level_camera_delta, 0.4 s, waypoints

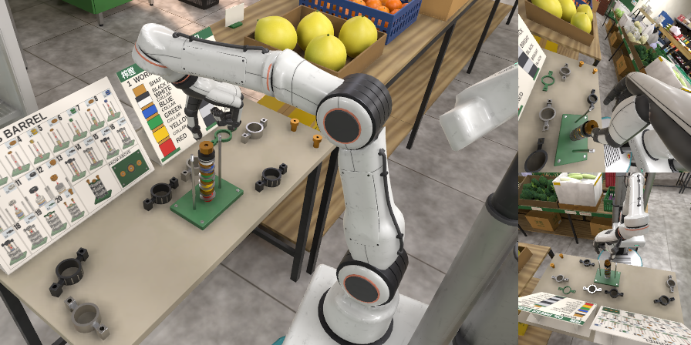R -69 706 935, -1 100 3, 88 0 48, 44, tips 21 21 176, 21 112 178, 9 62 105, -14 57 94, -30 55 84. Base. Camera 959, 4 67 74, 100 -6 0

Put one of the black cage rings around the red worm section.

R545503524510450509501t500499500i500501500m500500500r500500500l500500500 B500500500
